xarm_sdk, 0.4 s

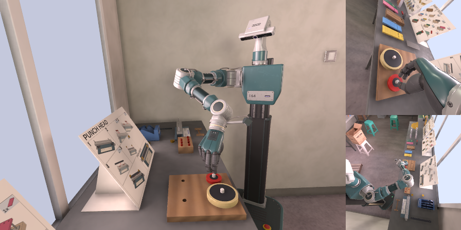R 628 -62 73, 0 -4 -100, 100 0 0, 12, tips 15 33 125, 24 60 125, 6 61 125, -10 42 56, -22 41 51. Base. Camera 1193 139 432, -81 -53 -25, -54 84 -6
arm.set_servo_cartesian([627.6, -62.4, 72.9, -180.0, 2.1, 89.7])
arm.set_gripper_position(105)
arm.move_thumb(15.0, 33.5, 124.9)
arm.move_index(24.0, 59.6, 125.5)
arm.move_middle(6.2, 61.1, 125.5)
arm.move_ring(-10.3, 42.2, 55.9)
arm.move_little(-22.0, 41.5, 50.9)
base.move(0.0, 0.0, 0.0)

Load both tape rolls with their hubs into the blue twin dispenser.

arm.set_servo_cartesian([654.0, -27.2, 92.2, -181.5, 17.7, 94.8])
arm.set_gripper_position(236)
arm.move_thumb(15.0, 25.6, 124.9)
arm.move_index(24.0, 67.6, 125.5)
arm.move_middle(6.2, 67.3, 125.6)
arm.move_ring(-9.8, 40.1, 61.9)
arm.move_little(-21.0, 39.5, 56.0)
